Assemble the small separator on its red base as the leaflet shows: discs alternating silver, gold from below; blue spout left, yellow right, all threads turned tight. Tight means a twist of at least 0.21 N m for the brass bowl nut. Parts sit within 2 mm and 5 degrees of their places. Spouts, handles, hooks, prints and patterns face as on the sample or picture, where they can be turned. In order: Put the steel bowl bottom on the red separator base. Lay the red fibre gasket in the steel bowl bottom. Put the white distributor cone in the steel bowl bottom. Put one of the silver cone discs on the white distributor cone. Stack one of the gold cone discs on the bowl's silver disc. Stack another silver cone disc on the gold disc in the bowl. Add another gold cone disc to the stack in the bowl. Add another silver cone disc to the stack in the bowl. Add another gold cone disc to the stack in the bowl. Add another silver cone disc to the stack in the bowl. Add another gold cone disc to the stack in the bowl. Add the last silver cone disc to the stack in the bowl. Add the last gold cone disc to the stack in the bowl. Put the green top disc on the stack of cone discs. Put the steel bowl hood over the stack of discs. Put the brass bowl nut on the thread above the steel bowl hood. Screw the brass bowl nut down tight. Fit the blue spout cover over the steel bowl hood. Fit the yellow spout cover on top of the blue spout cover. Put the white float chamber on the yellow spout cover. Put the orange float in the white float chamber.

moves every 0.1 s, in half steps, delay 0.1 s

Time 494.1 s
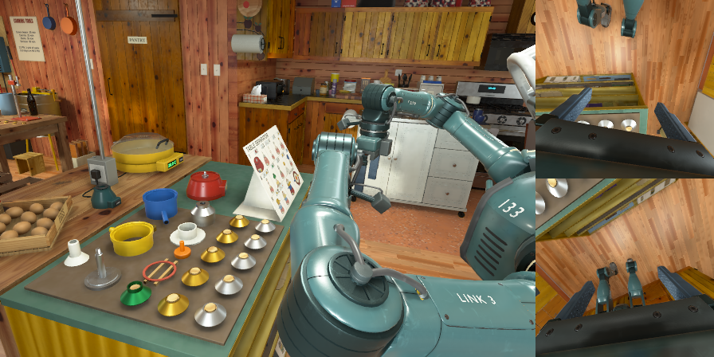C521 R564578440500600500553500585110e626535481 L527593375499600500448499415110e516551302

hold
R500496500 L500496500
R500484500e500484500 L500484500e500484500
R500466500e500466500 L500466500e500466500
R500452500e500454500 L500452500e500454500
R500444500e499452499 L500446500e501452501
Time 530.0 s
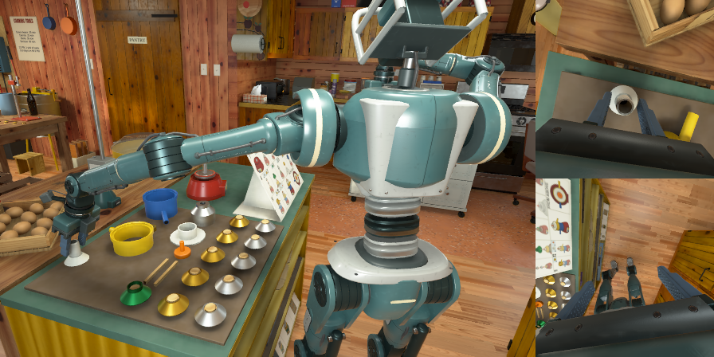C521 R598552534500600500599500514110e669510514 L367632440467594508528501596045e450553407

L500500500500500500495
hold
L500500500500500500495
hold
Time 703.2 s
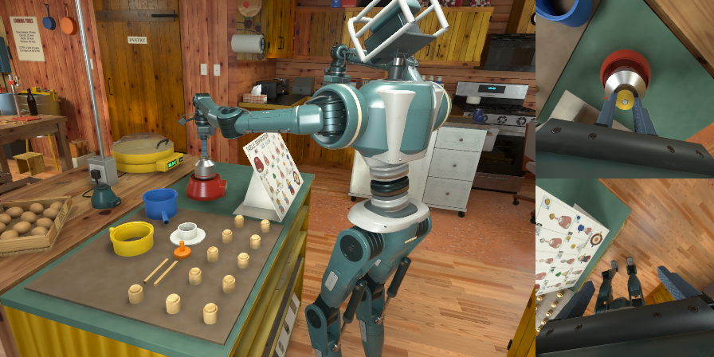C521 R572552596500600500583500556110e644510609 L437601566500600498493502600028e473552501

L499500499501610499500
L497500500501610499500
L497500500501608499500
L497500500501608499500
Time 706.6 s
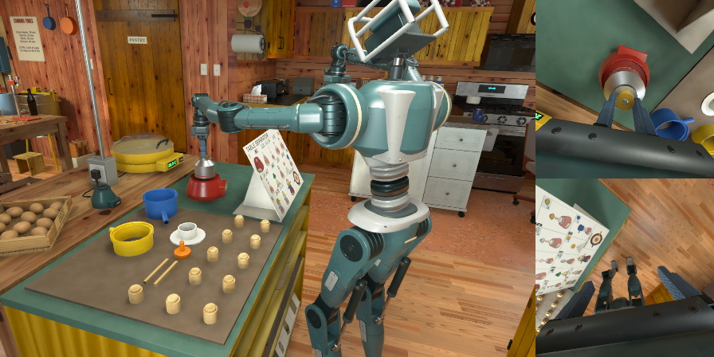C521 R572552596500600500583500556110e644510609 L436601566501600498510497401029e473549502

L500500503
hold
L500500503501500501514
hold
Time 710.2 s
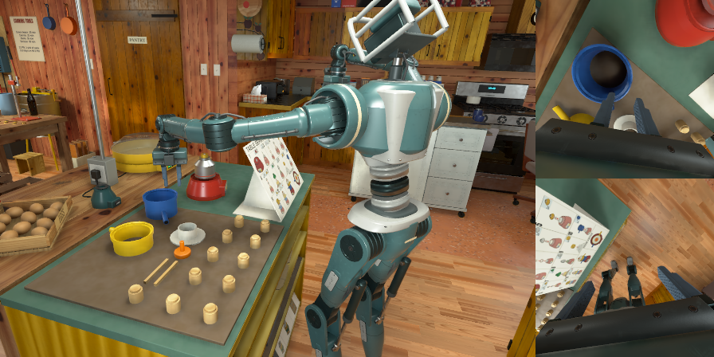C521 R572552596500600500583500556110e644510609 L418613511500600499598500519034e470551457

L477538434500472500500
L479538438500476500500
L485528455500480500500
L492514479
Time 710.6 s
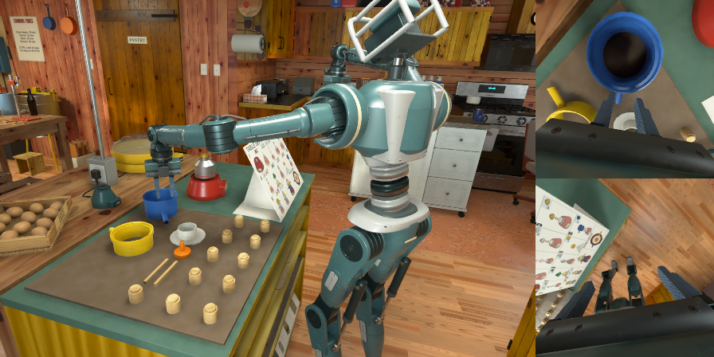C521 R571552596500600500583500556110e644510609 L414620499500600499593500538034e471551452

hold
hold
hold
hold
L500522500
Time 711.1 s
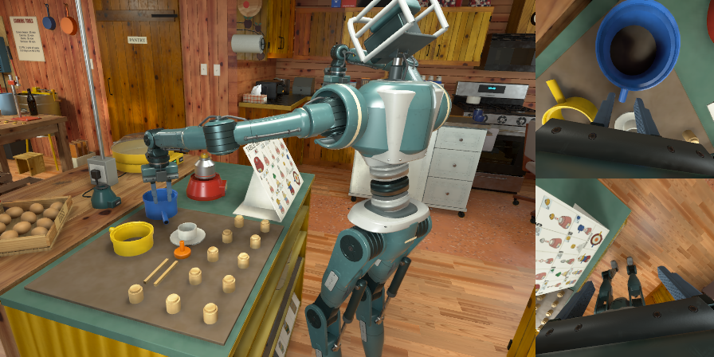C521 R572552597500600500583500556110e644510609 L413622496500600499591500542034e471551451

L500544500
L501568499
L501576499
L503564500
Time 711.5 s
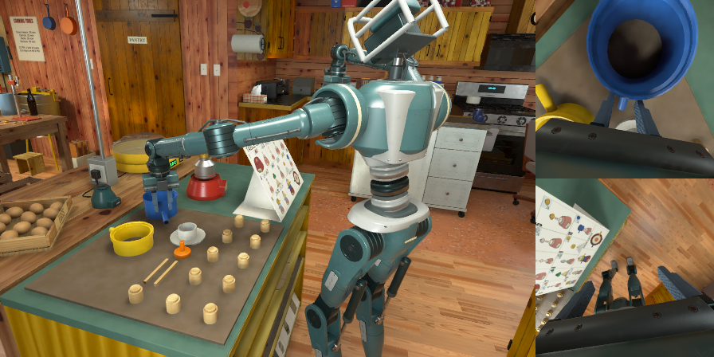C521 R572552597500600500583500556110e644510609 L414632496500600499591500542034e471554453

L500542500
L500518500
L500506500
hold
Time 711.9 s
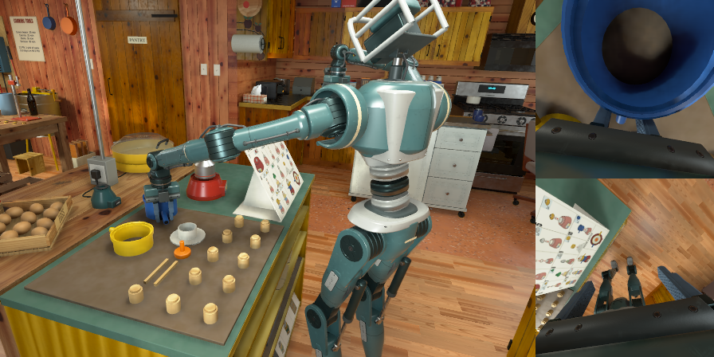C521 R572552597500600500583500556110e644510609 L414639496500600499591500542034e471558456

hold
L500498500500500500466
hold
hold
hold
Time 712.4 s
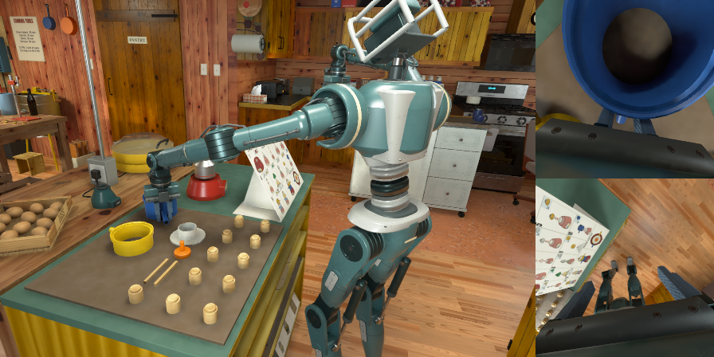C521 R572552597500600500583500556110e644510609 L414639496500600499591500542023e471558456

hold
hold
L500498500
L500484500
L501462501
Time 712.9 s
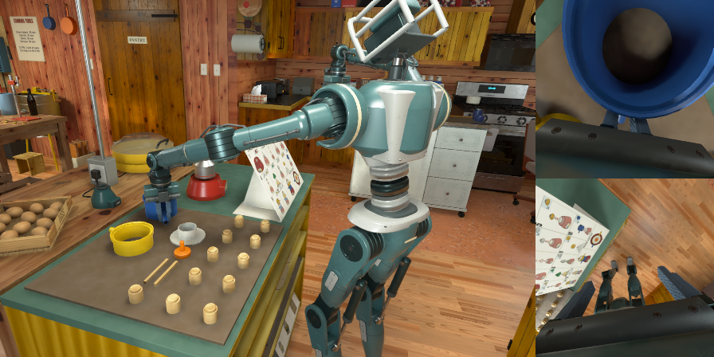C521 R572552597500600500583500556110e644510609 L414639496500600499591500542017e471558456

L502434504
L504410510
L509400520
L512402528
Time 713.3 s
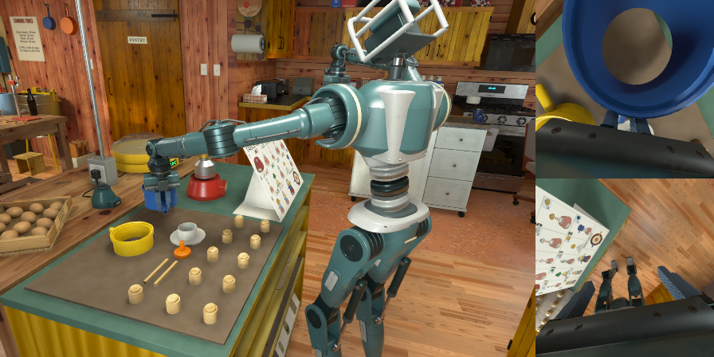C521 R571552597500600500583500556110e644510609 L414627497500600499591501542017e471553452

L518408539500508500500
L525414552500518500500
L531428566500524500500
L536438575500524500500
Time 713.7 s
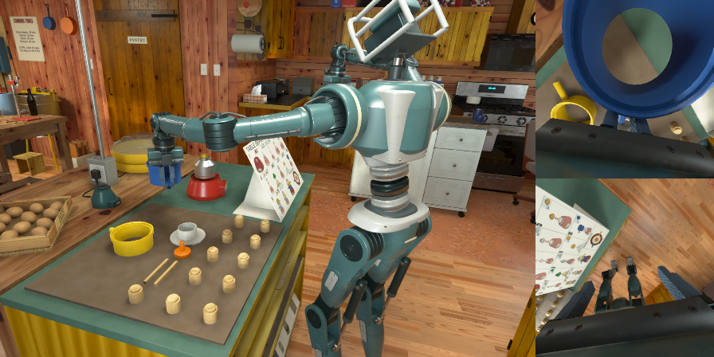C521 R571552596500600500583500556110e644510609 L418608505500600499593501537017e471549452

L539450581500524500500
L540458585501524499500
L542468589501524499500
L545476592500524500500
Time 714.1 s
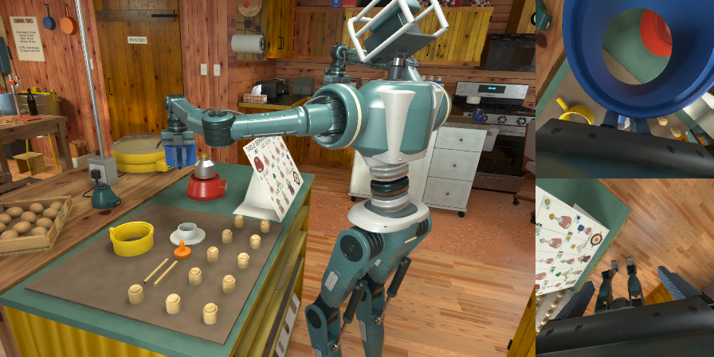C521 R571552597500600500583500556110e644510609 L425596522500600499598500520017e469549461

L546486591501520501500
L543496585503516500500
L533502567501510499500
L522506546500506500500
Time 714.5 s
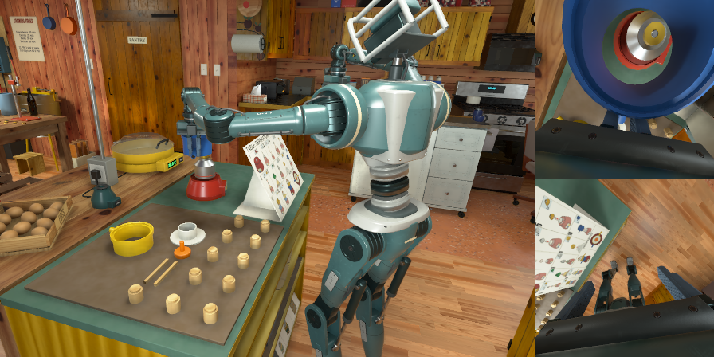C521 R572552597500600500583500556110e644510609 L434593540500600499600501505017e468550474

L511504524
hold
hold
hold
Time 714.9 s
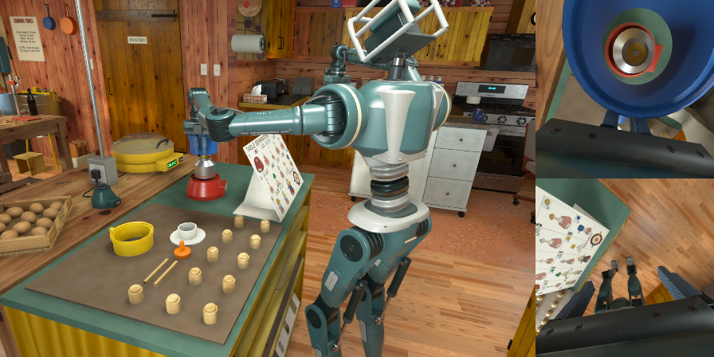C521 R571552597500600500583500556110e644510609 L437594547499600499600501503017e468550480

hold
L501520499503500500500
L501544499
L500572497
